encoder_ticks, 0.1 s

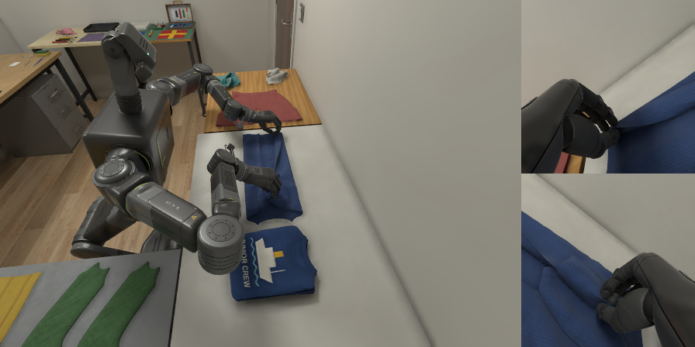R joints 99 39 -102 136 -153 91 -79, 464 -98 38, 29 0 -96, 96 0 29, 4, tips 15 38 124, 21 57 125, 4 57 125, -12 57 122, -28 58 109. L joints 75 69 -85 132 4 -63 86, 521 248 34, 49 0 -87, -87 -1 -49, 3, tips 15 -39 124, 21 -57 125, 4 -57 125, -12 -57 122, -27 -58 109. Torso joints 180. Base. Camera 403 -666 709, 3 70 -72, 100 -7 -2
3171,2490,887,3590,307,3082,1150,4,15,38,124,21,57,125,4,57,125,-12,57,122,-28,58,109,2905,2833,1085,3549,2098,1326,3029,3,15,-39,124,21,-57,125,4,-57,125,-12,-57,122,-27,-58,109,180,0,0,2048

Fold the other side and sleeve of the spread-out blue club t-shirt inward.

3181,2488,905,3577,363,3070,1133,13,15,32,125,21,61,125,4,60,125,-12,61,122,-27,63,109,2937,2825,1093,3539,2202,1320,2979,12,15,-33,125,21,-59,125,4,-60,125,-12,-60,122,-28,-63,109,180,0,0,2048
